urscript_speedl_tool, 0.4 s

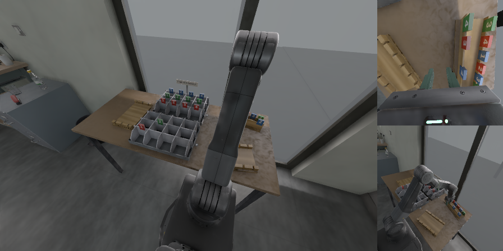R 334 541 625, -1 100 0, 47 1 89, 32. Base. Head 19 46. Camera 691, 0 72 69, 100 0 0

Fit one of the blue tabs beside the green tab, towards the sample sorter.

speedl(in_tool([-0.203, 0.116, 0.009, 0.00, 0.01, 0.07]), a=5)
rq_move(182)
set_base([0.000, 0.000, 0.000])
set_head([0.00, 0.00])
